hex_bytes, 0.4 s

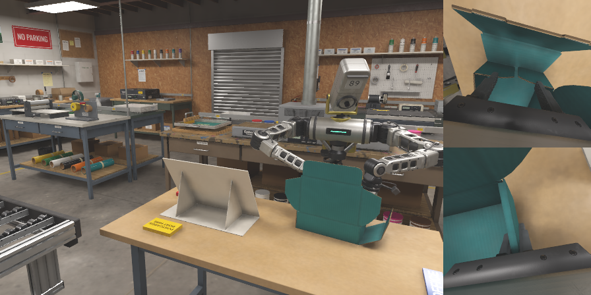R 354 617 1253, -25 90 -37, -84 -1 55, 9. L 566 554 1128, -7 100 3, -55 -1 -84, 78. Base. Camera 638, 0 23 97, 100 0 0

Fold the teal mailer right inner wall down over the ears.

84B7EA7737FF8137FFFFF7887726067BF7F89B54A8800800800
